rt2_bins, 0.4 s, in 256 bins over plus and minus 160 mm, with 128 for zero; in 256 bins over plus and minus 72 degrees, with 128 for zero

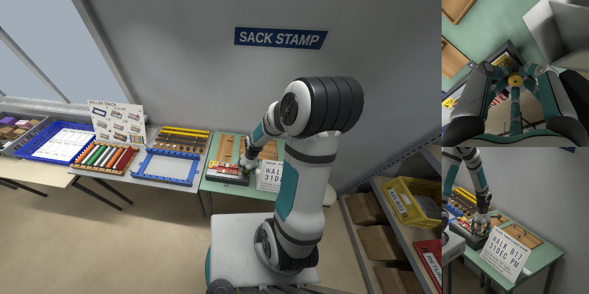R 442 18 94, 0 0 -100, -98 21 0, 34, tips 0 -25 146, 23 -8 147, 15 20 147, -14 20 147, -24 -8 147. Base. Camera 18 184 851, 62 -2 -78, -3 -100 0

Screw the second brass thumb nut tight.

0 128 128 128 128 128 93 239 128 133 128 124 129 128 125 125 128 131 124 128 133 130 128 128 128 128
